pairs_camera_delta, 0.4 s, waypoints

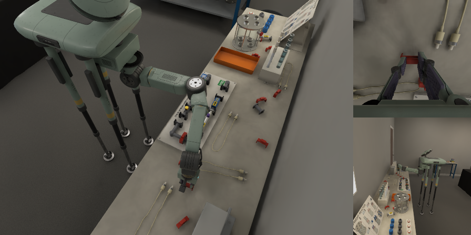R 51 309 1050, 0 59 81, -92 -31 23, 27. Base. Camera 1080, -1 -59 -81

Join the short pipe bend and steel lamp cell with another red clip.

position x=+3 y=-48 z=-42 rotation rx=-0.1 ry=+0.4 rz=+0.3 grip=-27 | base forward=+0 left=+0 turn_left=+0.0
